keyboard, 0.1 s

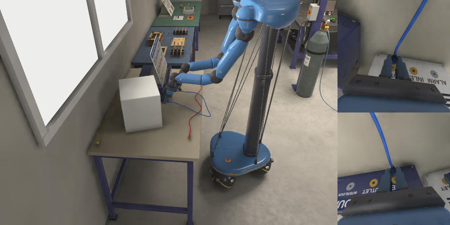R 2 1200 2001, -41 91 4, -8 0 -100, 15. L -88 1200 1824, -40 91 -8, 20 0 -98, 15. Base. Camera 1269, -2 58 81, 100 4 0

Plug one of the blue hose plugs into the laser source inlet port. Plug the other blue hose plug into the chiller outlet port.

R> a1 x15 L> a1 x15
